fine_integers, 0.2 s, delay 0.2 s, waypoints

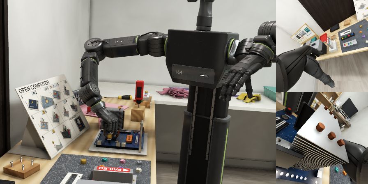R 345 -255 63, 0 1 -100, -28 96 0, 4, tips 5 27 105, 20 51 105, 5 37 62, -8 34 55, -18 34 50. L 494 294 351, 0 0 -100, -87 50 0, 81, tips 13 10 103, 18 -89 104, 3 -90 105, -11 -90 102, -24 -88 86. Base. Camera 1341 517 513, -82 -53 -20, -55 83 6
34525,-25496,6272,-4410,31061,85,424,480,2706,10523,2015,5084,10541,528,3696,6154,-799,3384,5527,-1773,3393,4967,49353,29435,35096,-15693,27209,-51,8060,1266,1036,10330,1774,-8905,10425,334,-8955,10524,-1054,-9009,10211,-2367,-8788,8574,0,0,0

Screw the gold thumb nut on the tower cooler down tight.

34492,-25487,6296,-4271,31150,111,0,1680,4206,10023,1685,3821,10021,526,3690,6156,-803,3318,5502,-1759,3392,4971,49357,29499,35083,-15741,27140,-87,8060,1266,1036,10330,1774,-8905,10425,334,-8955,10524,-1054,-9009,10211,-2367,-8788,8574,12,16,3
